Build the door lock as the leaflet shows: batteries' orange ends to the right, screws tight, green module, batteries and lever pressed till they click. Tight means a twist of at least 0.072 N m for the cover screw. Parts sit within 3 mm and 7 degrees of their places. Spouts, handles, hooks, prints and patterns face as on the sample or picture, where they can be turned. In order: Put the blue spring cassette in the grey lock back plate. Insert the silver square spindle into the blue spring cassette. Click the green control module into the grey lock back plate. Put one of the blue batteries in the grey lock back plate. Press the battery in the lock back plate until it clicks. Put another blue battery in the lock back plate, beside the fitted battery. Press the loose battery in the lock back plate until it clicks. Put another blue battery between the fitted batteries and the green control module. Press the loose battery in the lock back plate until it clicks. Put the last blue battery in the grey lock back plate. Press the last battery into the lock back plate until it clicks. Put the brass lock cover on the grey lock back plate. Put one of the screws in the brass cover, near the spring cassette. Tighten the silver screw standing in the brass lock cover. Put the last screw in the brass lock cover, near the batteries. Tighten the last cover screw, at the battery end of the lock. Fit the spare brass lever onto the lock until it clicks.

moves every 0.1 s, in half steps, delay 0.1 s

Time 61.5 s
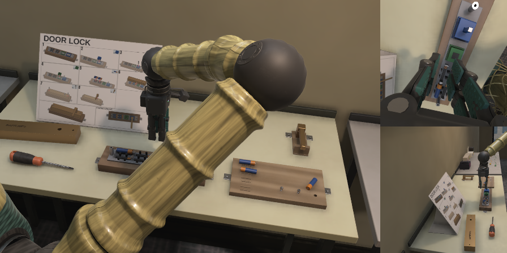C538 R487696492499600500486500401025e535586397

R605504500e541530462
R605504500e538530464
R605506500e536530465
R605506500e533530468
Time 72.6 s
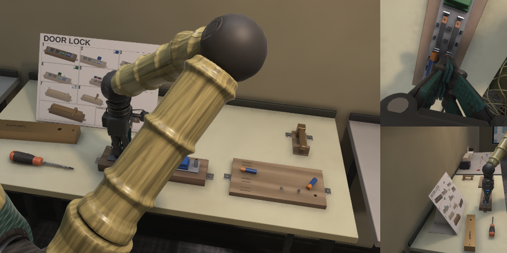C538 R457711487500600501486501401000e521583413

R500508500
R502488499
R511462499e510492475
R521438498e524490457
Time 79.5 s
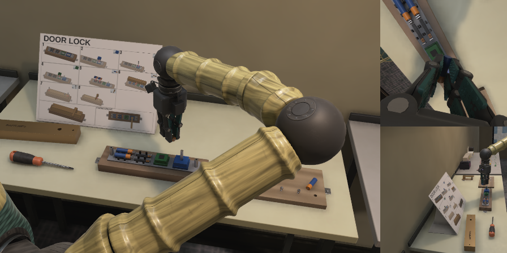C538 R490692489500600500577500564013e554607389

R434508506500426500500e487506542
R440522505498434501500e490512543
R449536505499444503500
R462548505501458502500
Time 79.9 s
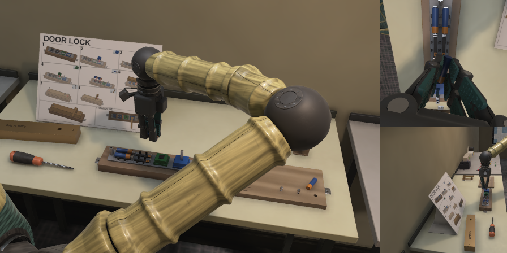C538 R477695490500600500533500594013e551608399

R477552502500472500500
R487544502500486500500
R496532500
R499520498501498502500e506514504
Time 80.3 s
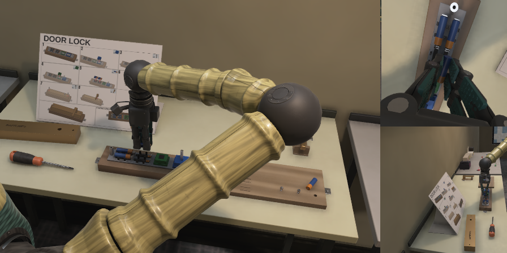C538 R472706491500600500515500599013e550611406

R499514498e507512501
Re502506504
R498502501
hold
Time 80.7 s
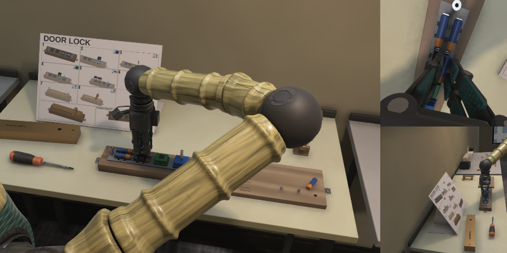C538 R472708490499600500514500599013e550614407

hold
hold
R502502499
R502506499
R500508500
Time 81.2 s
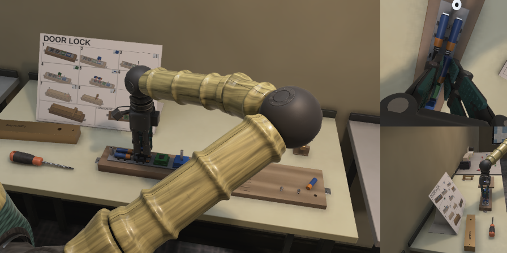C538 R472709490499600500515500599013e551614407

R500508500
R500508500
R500510500
R498510501
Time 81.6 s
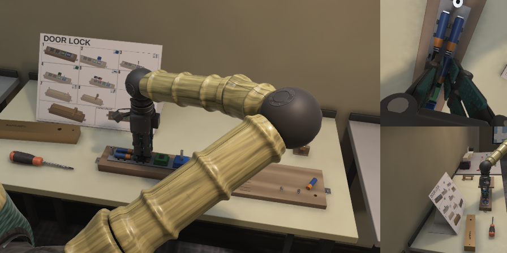C538 R472711490499600500515500599013e551614407

R497508499
R500498500
R500498500
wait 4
R500498500500500500510
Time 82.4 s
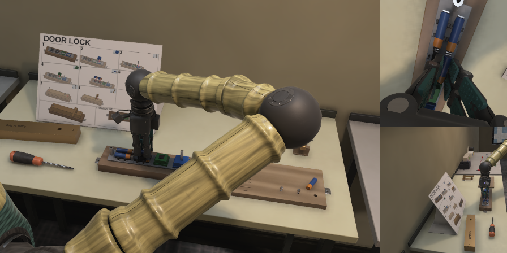C538 R472712490499600500515500599013e551615408

R499498498502500499506
hold
R498500501
hold
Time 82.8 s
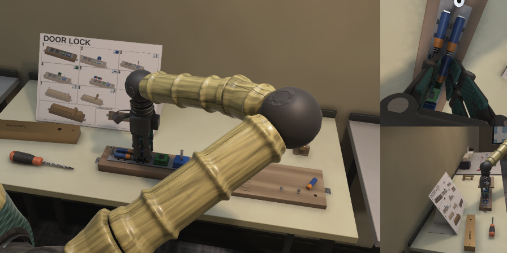C538 R472711490500600501515499599019e551614407

R500492500
R499482498499500498500
R497482499
R498486501
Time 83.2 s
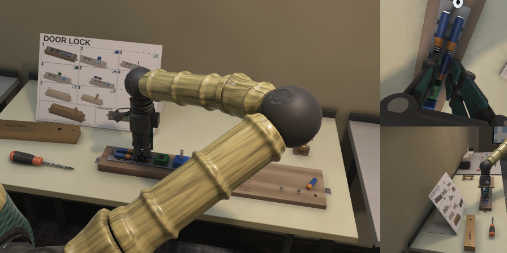C538 R472709490500600500515500599019e550613407

R498492501
hold
hold
R498500501500500500481
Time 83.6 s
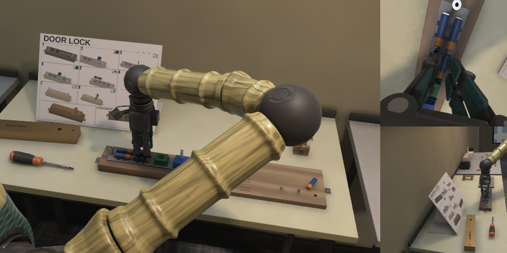C538 R472708490500600500515500599019e550612407

hold
hold
hold
R500502500
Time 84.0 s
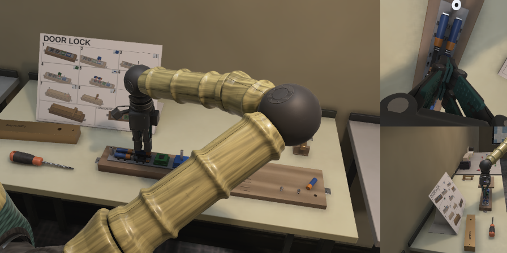C538 R472708490500600500515500599000e550612407

R500512500
R499520498
R499520498
R500524500
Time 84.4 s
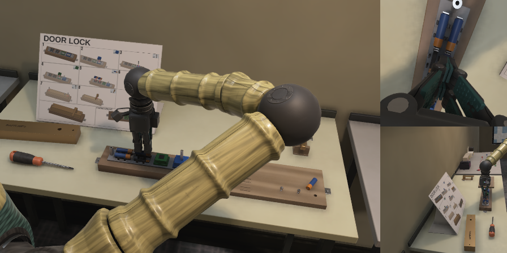C538 R472710490500600500515500599000e550613407

R500524500
R500522500e504514507
hold
hold
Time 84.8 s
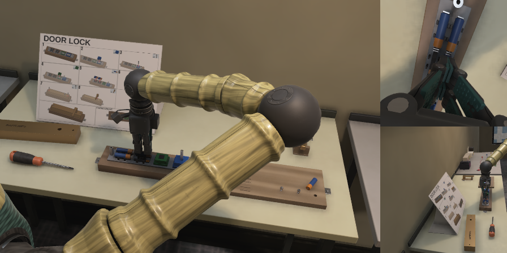C538 R472711490500600501515499599000e550614408

R500506500
R502488499
R511460499499506498500
R524438495500514500500e509484464
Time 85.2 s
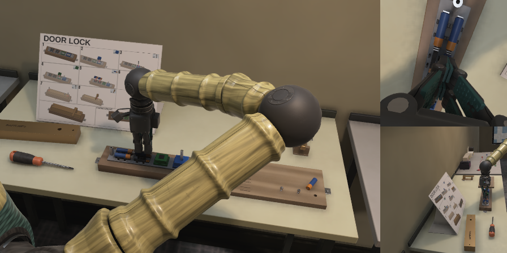C538 R473709490500600500515500599000e550613407

R548440490500524500500e521494447
R572456487500534500525e527500438
R589474486500542500500e530508434
R598486486500546500500e532514433
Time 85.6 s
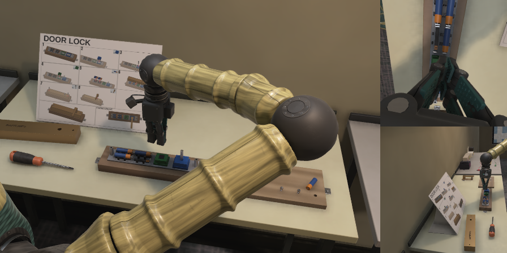C538 R485698488500600500536500593010e554611396

R602496486499548498500e531520436
R604504485499550498500e532526438
R606508484499552498500e530528439
R607508483500552500500e526528443
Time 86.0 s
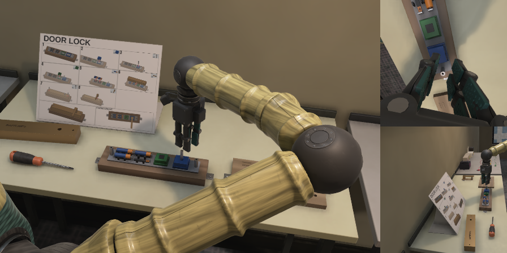C538 R508697485500600500568500574025e561616381

R605510482499550498500e522528445
R605510482499550498500e519528448
R606510484499552498500e517528454
R606510484499552498500e516528459
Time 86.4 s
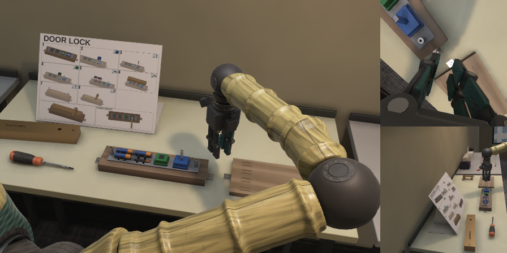C538 R532699481499600500591501542025e567623369

R606510484501552497500e514528460
R606510484501550497500e512526465
R606508484499550498500e510524471
R607510483499552498500e508522476
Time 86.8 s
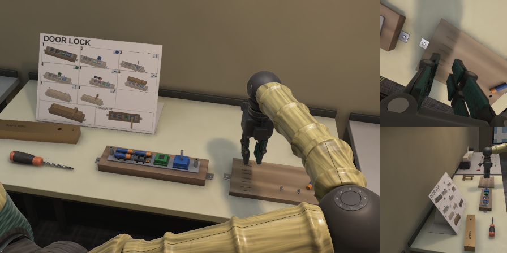C538 R555702477499600500600501504025e570629360

R606510484499552498500e506520481
R606508484499550498500e505518484
R604508485501550497500
R599512485501550497500
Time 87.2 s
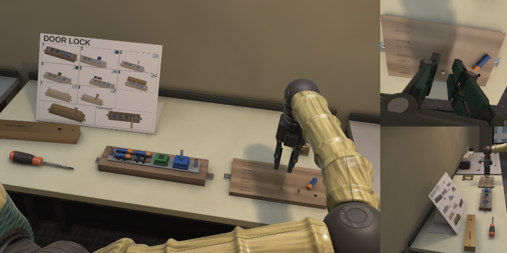C538 R579704474499600500594501466025e572634355

R585516487499542498500
R569518491499532498500
R545520496501522497500e503510501
R523520498501514497500e504512503
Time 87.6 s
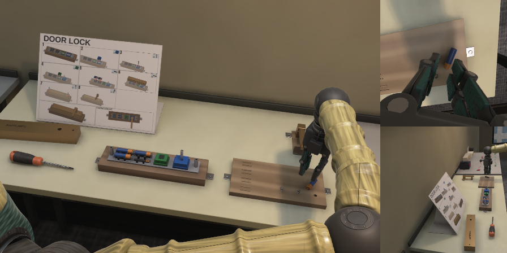C538 R597708471499600500580501440025e572636354

R508516498
R501510502
R498504501499500498500
hold
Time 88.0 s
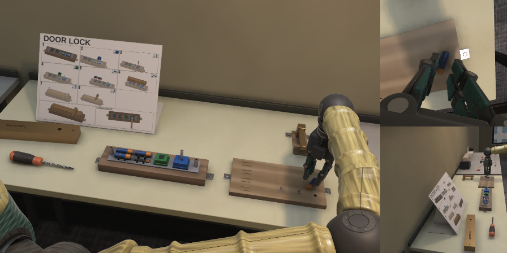C538 R600712471500600500577500437025e573638355

hold
hold
hold
R496500500
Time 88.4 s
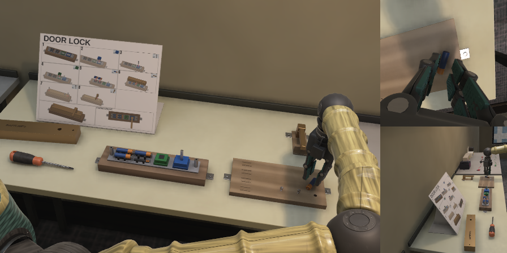C538 R600712471500600499577500437025e573637355

R496500500
hold
hold
R502500499
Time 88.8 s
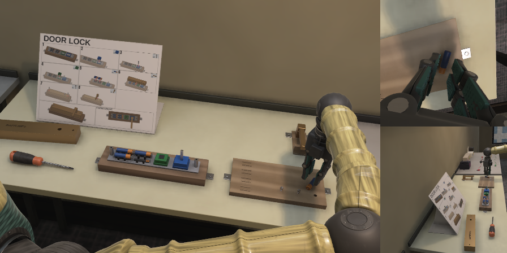C538 R599712471500600499577499437025e573637355

hold
R500504500497500495500
R497512504491498487500
R495520504488496486500
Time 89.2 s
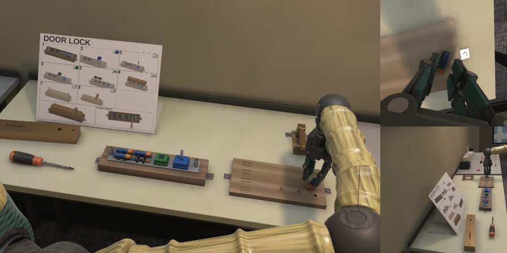C538 R599713471503600498577496437025e573637355

R493524504491498491500
R493522504496500495500
R496516500
R499510498
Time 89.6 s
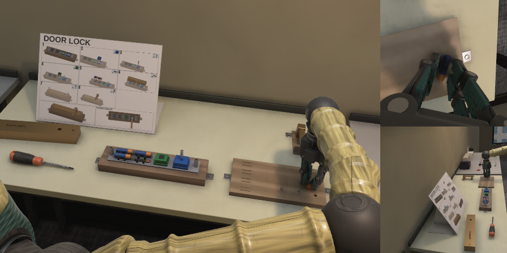C538 R599718471509599492578488438025e572634360

hold
R502502499
hold
R498500501500500500484
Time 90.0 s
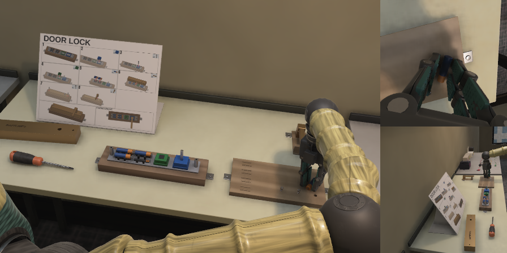C538 R599719471509599492578488438025e572635360

hold
hold
hold
hold
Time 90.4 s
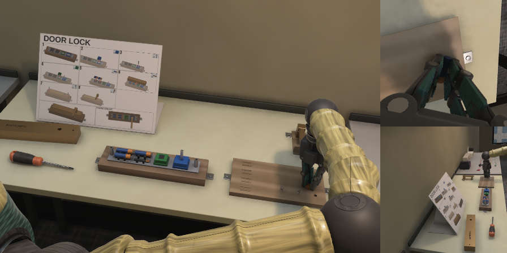C538 R599719471509599492578488438013e572635361

hold
hold
hold
hold
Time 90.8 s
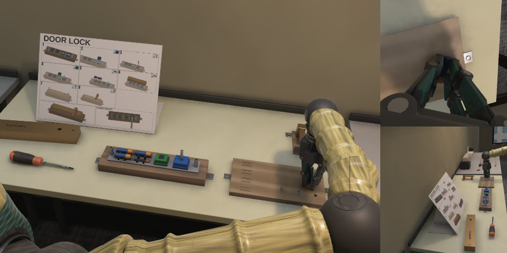C538 R599719471509599492578488438013e572635361

R496480500502498499500
R489464501500496500500e499498489
R468454502500486500500e499496489
R445454505499474503500e498490487
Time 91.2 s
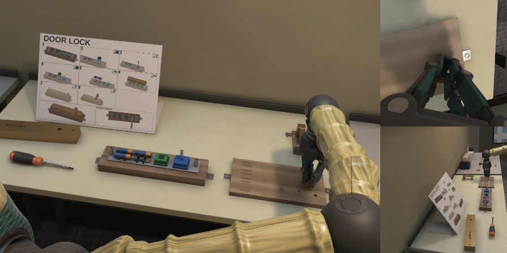C538 R597714471509599493579489440013e572634359

R419458508499464503500e497488490
R403466512500456504500e496490493
R396478511500452504500e497492495
R392482511500450504500e498492501
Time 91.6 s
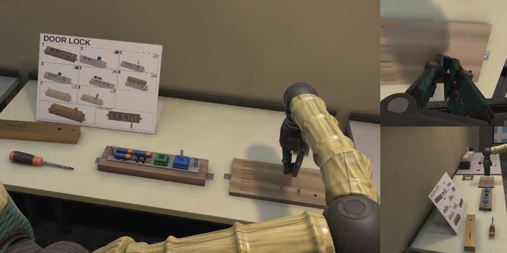C538 R579706473509600496594490466013e571632357

R392484511500450504500e496490506
R393486513500450504500e495486512
R393486513500450504500e495484516
R390486512500448504500e493480521
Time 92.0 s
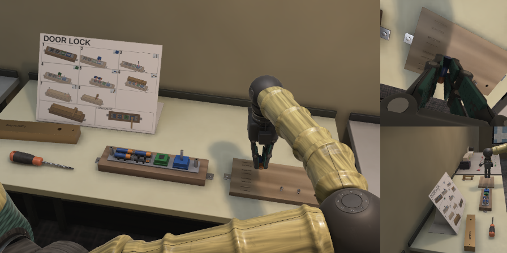C538 R556703476508600499600492504013e570629358

R390486512502448504500e490478525
R390486512502450504500e489478528
R391484513502450504500e487474533
R391484513501448502500e485472538
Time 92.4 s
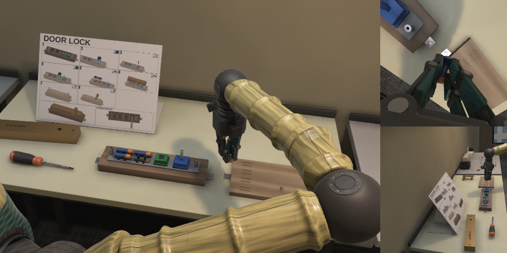C538 R532700478506600503591493541013e568624363

R390484512503448501500e483472542
R390486512503450501500e480472545
R391486513503450501500e477470549
R391488513503450501500e475470553
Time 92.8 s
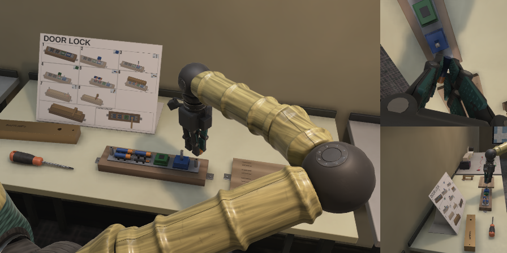C538 R508696481505600506568492572013e564618372

R393492513502450499500e474472555
R396498511502452499500e473476558
R403510512502454499500e473480558
R411524510504458498500e474486560
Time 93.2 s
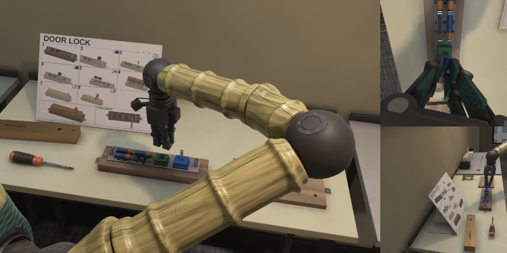C538 R485695483503600509537490592013e558611385

R429536510503468501500
R450546507503478501500
R471542505503486501500
R487534502
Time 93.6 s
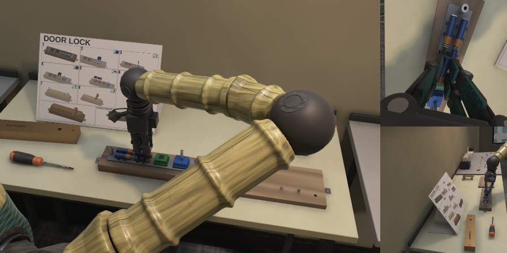C538 R472704484502599512516488598013e553609397

R496524500500498500500
R498516501
R498508501
hold
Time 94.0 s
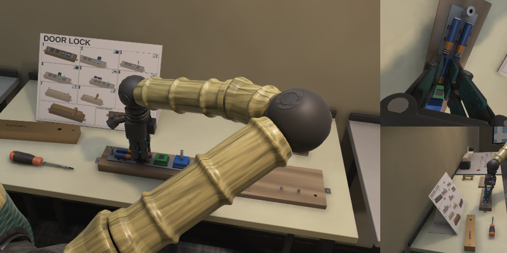C538 R471708485502599512514488598013e552610400

hold
hold
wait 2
R502500499
Re505508497
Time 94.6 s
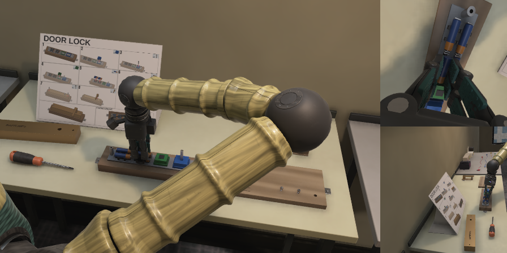C538 R471708485502599512514488598013e552610400

hold
hold
hold
hold
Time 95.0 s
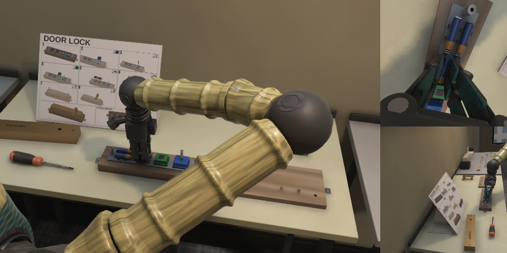C538 R471709484502599512514488598013e553611400

R498502501
R498506501
R498508501
R497508499
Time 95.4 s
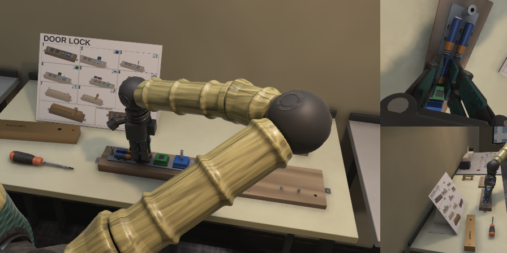C538 R471709485502599512514488598013e552611400

R499508498
R500510500
R500508500
R500506500
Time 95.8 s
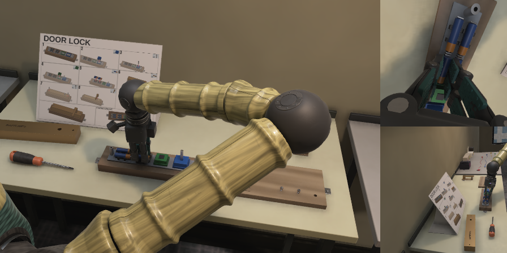C538 R471711484502599512514488598013e552612401

R500500500
hold
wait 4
R498500501500500500510
R498500501500500500506
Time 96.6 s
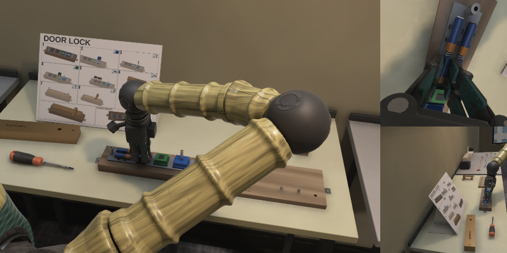C538 R471711484502599512514488598013e552612401

hold
hold
R500500500
R501494502496500500500
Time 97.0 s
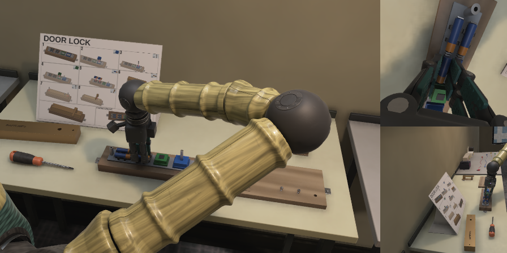C538 R471711484502599512514488598019e552612401

R501488502489500501500
R499486503487500502500
R498488501487500502500
R500492500490500503500
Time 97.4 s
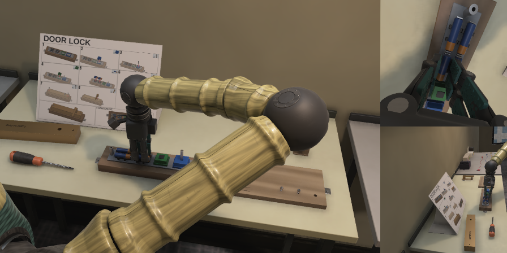C538 R471709485501600506514494599019e551611402

R500494500492500502500
hold
hold
hold
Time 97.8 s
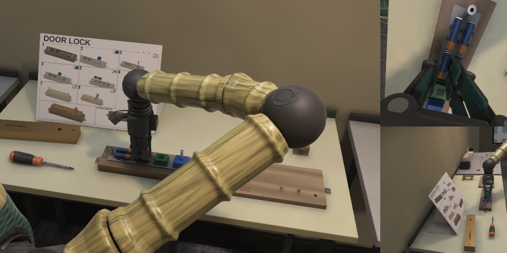C538 R471708485500600500514500599019e551611403

R500498500500500500481
hold
R498500501
hold
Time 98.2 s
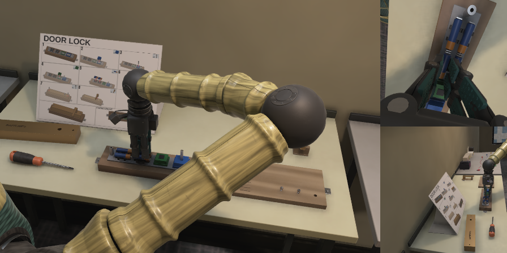C538 R471708485500600500514500599003e551611403

R500504500
R500512500
R499518498
R497520499
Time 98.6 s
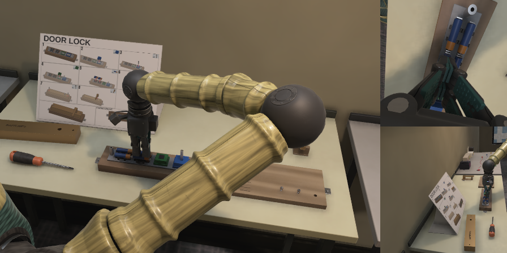C538 R471709485500600500514500599000e551611404

R498524501
R498522501
R500524500e502514508
Re502512508
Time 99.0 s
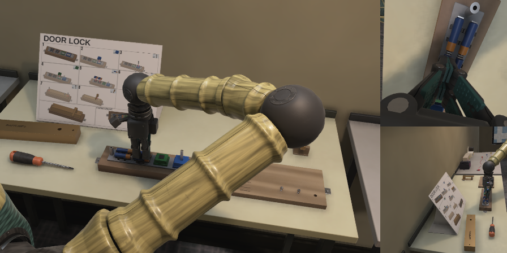C538 R471711485499600501514500599000e551611404

hold
hold
hold
R498508501
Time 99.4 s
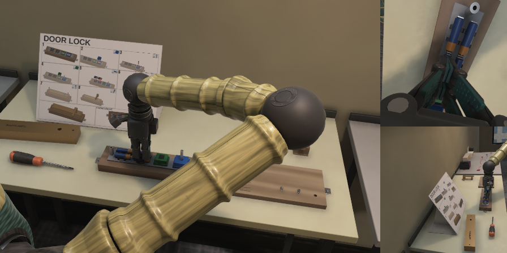C538 R471711485499600501514499599000e551612404

R496494500
R487478504
R472468511500500500540e483484515
R449472523500500500540e469480537
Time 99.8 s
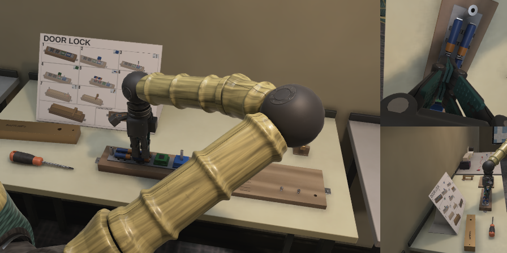C538 R470709485500600500514500599000e550610405

R427484533500498500540e452478561
R413494540500496500540e440478574
R406500539500496500535e433482577
R406502539e430488576
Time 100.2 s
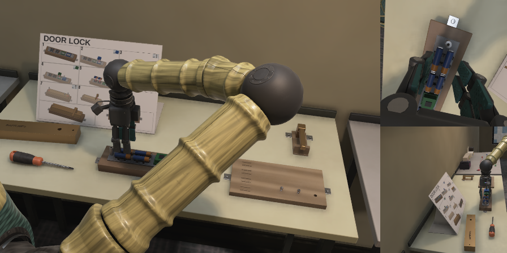C538 R456705492500600500513500599055e540606417

R407502541500498500500e430492575
R405502542e429494573
R405504542501498502500e426496567
R405502542503496501500e426500563
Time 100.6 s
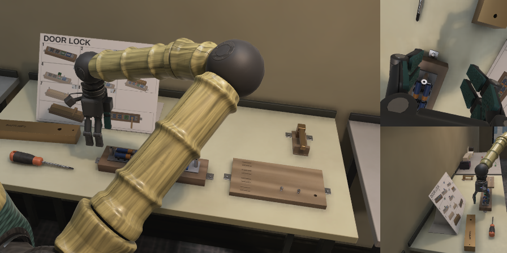C538 R435705501500600499511501599078e524603434

R407502541e425504561
R407502541501498502500e424506558
R405504542501496502500e420508555
R407504541e420510550
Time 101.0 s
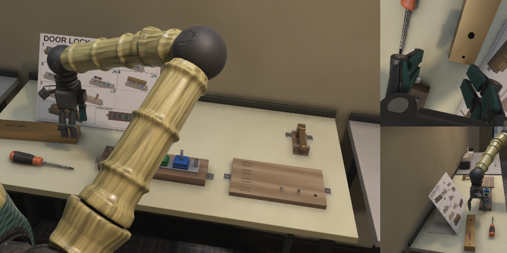C538 R414706510500600499509501600078e506604447

R412502539501498502500e424512546
R427506533501498502500e436514538
R443508528e448514530
R460510519503498501500e465512519
